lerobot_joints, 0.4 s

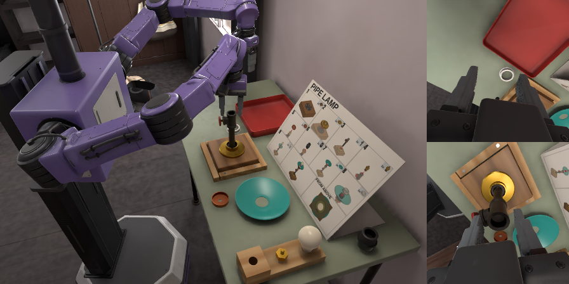R joints 107 -3 85 70 -36 -110 20, 477 107 972, 0 0 -100, 100 -5 0, 47. L joints 134 58 49 87 77 109 -151, 529 390 992, 0 0 -100, 69 -73 0, 59. Torso joints 671. Base. Camera 491 -720 1545, -7 76 -65, 100 5 -5
{"right_j1.pos": 107.1, "right_j2.pos": -2.8, "right_j3.pos": 84.9, "right_j4.pos": 69.5, "right_j5.pos": -36.2, "right_j6.pos": -110.0, "right_j7.pos": 19.9, "right_grip.pos": 50, "left_j1.pos": 134.3, "left_j2.pos": 58.4, "left_j3.pos": 48.8, "left_j4.pos": 87.1, "left_j5.pos": 76.5, "left_j6.pos": 108.9, "left_j7.pos": -151.2, "left_grip.pos": 63, "t1.pos": 670.7, "forward.pos": 0.0, "left.pos": 0.0, "turn_left.pos": 0.0}

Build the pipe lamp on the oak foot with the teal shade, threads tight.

{"right_j1.pos": 98.2, "right_j2.pos": -2.8, "right_j3.pos": 96.0, "right_j4.pos": 69.8, "right_j5.pos": -42.7, "right_j6.pos": -121.1, "right_j7.pos": -29.1, "right_grip.pos": 50, "left_j1.pos": 134.4, "left_j2.pos": 58.3, "left_j3.pos": 48.7, "left_j4.pos": 87.0, "left_j5.pos": 76.5, "left_j6.pos": 109.0, "left_j7.pos": -151.2, "left_grip.pos": 63, "t1.pos": 670.2, "forward.pos": 0.1, "left.pos": 0.0, "turn_left.pos": 0.0}
